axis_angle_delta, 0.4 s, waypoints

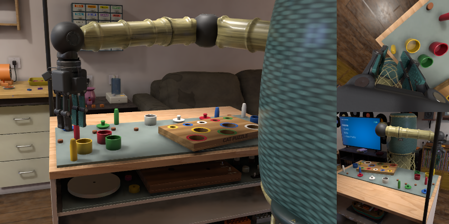R 623 336 128, 0 0 -100, 28 -96 0, 36. Camera -240 675 380, 76 -61 -24, -62 -79 2

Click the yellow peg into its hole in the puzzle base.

position: 0.2 -0.2 -7.6; rotation: 0.22 -0.85 -0.47 0.1
